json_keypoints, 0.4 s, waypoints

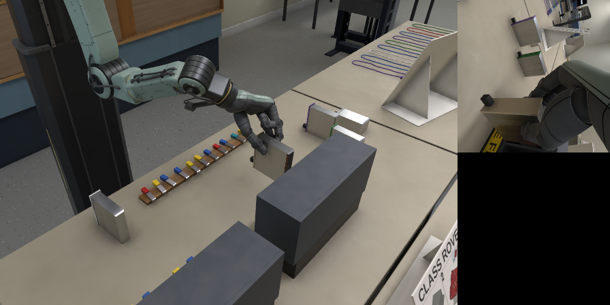R 589 204 186, 58 4 -81, -7 100 0, 21, tips 19 36 148, 30 76 150, 8 77 149, -14 51 68. Base. Camera 1099 -402 754, -59 54 -60, 68 73 0
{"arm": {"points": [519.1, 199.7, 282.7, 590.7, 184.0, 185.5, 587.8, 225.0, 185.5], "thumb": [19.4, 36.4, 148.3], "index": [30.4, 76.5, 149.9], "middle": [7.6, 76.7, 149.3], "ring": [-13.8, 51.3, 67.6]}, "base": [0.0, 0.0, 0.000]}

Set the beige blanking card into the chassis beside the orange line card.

{"arm": {"points": [529.1, 178.0, 257.0, 601.2, 169.1, 160.6, 599.3, 195.7, 160.4], "thumb": [22.3, 65.7, 137.6], "index": [28.9, 61.3, 144.8], "middle": [7.1, 63.7, 143.6], "ring": [-13.7, 50.4, 68.1]}, "base": [-0.1, 0.0, 0.000]}
